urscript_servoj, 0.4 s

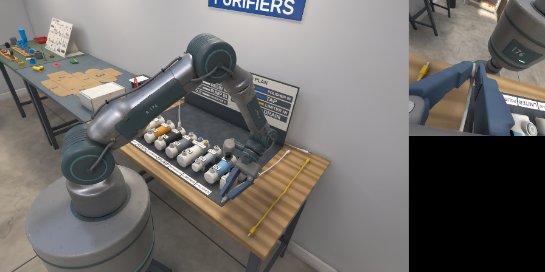R joints 10 51 98 -19 82 -14, 400 -145 81, -78 -20 -60, -26 96 2, 10. Torso joints 186. Base. Camera 14 -581 727, 45 68 -57, 85 -53 4
servoj([0.1680, 0.8888, 1.7133, -0.3345, 1.4287, -0.2371])
rq_move(227)
set_torso([0.186])
set_base([0.000, 0.000, 0.0000])

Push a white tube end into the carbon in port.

servoj([-0.0273, 0.5721, 2.0371, -0.3704, 1.1404, 0.3043])
rq_move(255)
set_base([0.000, 0.000, -0.0003])
